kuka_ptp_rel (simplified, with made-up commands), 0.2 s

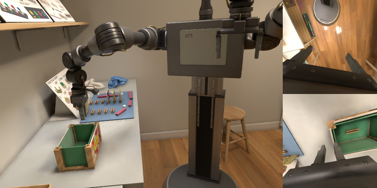R joints 99 2 111 103 67 4 -130, 435 -523 147, 0 -1 -100, 90 44 0, 28. L joints 141 26 -99 129 -69 44 -162, 357 151 439, 0 0 -100, 0 100 0, 110. Torso joints 766. Base. Camera 1134 149 576, -84 -41 -34, -41 91 -8

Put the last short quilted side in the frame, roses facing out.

R: PTP_REL {A1 0.56, A2 3.29, A3 -1.45, A4 4.84, A5 0.71, A6 -0.90, A7 -2.56}
L: PTP_REL {A1 -0.07, A2 -0.09, A3 -0.03, A4 -0.05, A5 0.01, A6 -0.07, A7 0.01}
